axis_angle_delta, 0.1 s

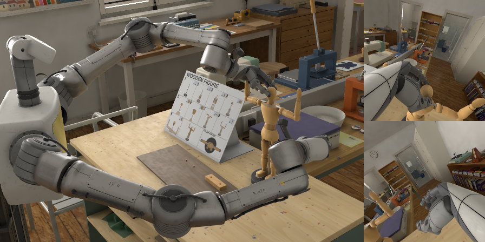R 871 -156 281, 14 91 -39, 99 -15 0, 39, tips 14 23 134, 26 78 136, 7 78 135, -11 43 71. L 833 101 361, 61 -43 -67, -56 -83 2, 29, tips 15 -28 134, 26 -73 135, 8 -74 135, -11 -47 60. Base. Camera 328 -1374 939, 12 91 -40, 99 -15 -5

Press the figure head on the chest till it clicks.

right position: 0.1 0.0 -0.1; thumb: 0.0 0.0 0.0; index: 0.0 0.1 -0.1; ring: 0.0 0.0 0.0
left position: 0.1 0.0 -0.9; rotation: 0.13 0.96 0.24 0.4; gripper: 1.4; thumb: 0.2 -3.0 -1.0; index: -0.3 1.6 -0.5; middle: -0.1 1.6 -0.6; ring: 0.0 0.0 0.0
base: 0.0 0.0 0.0
